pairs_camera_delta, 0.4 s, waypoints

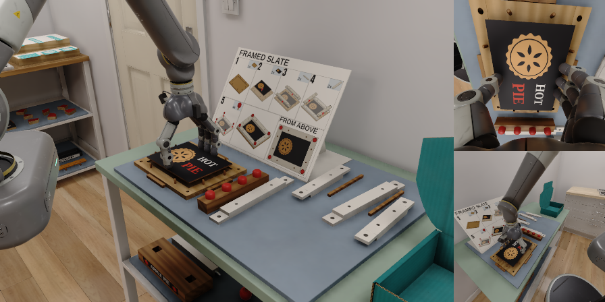R -105 5 1158, 5 90 44, 76 -32 57, 109, tips 0 -66 176, 30 66 178, 0 66 178, -30 66 178. Base. Camera 563, -4 -90 -43

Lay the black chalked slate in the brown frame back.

position x=-3 y=+3 z=+2 rotation rx=+1.1 ry=-0.6 rz=+2.2 grip=-15 thumb thumb_x=+0 thumb_y=+30 thumb_z=-1 index index_x=+0 index_y=-14 index_z=+1 middle middle_x=+0 middle_y=-14 middle_z=+1 ring ring_x=+0 ring_y=-14 ring_z=+1 | base forward=+0 left=+0 turn_left=+0.0
